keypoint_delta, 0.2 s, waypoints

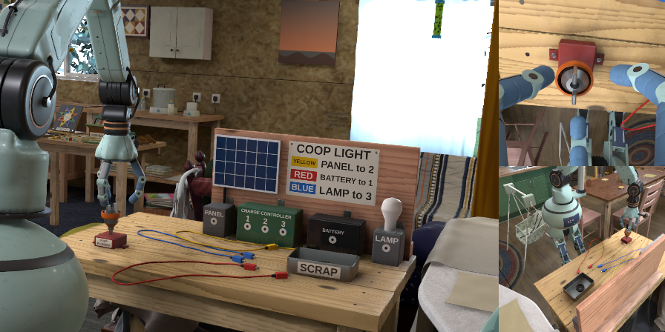R -295 315 1471, 0 100 0, 68 0 -73, 62, tips 0 -37 146, 33 19 147, -38 17 146. Base. Camera 431, 1 15 99, 100 -6 0

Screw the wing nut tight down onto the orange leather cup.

R500462500503500495497500502t500500500i500500500m505501500 B500500500
